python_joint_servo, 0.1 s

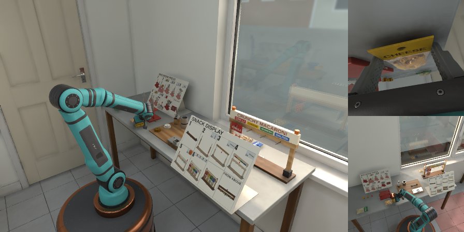R joints -32 -20 140 53 57 -101, 311 332 20, -17 69 -71, -97 -23 0, 73. Base. Camera 98 -1203 779, 27 87 -42, 95 -31 -2
arm.servo_j([-0.559, -0.349, 2.444, 0.926, 0.990, -1.758])
arm.gripper.move(0.073)
base.move(0.000, 0.000, 0.000)

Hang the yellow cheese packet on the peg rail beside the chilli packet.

arm.servo_j([-0.558, -0.356, 2.437, 0.919, 0.997, -1.735])
arm.gripper.move(0.066)
